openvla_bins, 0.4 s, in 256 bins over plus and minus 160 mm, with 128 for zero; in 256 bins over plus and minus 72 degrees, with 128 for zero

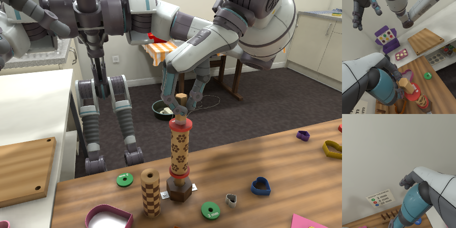R -200 -113 310, 76 60 25, -11 50 -86, 119, tips 21 -14 152, 30 130 154, 6 130 155. L 33 -22 478, -1 85 53, 91 -22 36, 8, tips 21 -46 151, 34 -77 155, 9 -71 153. Camera 539, 1 -84 -54

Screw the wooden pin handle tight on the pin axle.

128 128 128 128 128 128 255 128 128 128 128 128 128 128 128 128 128 128 128 128 146 140 51 127 138 129 128 120 128 128 120 129
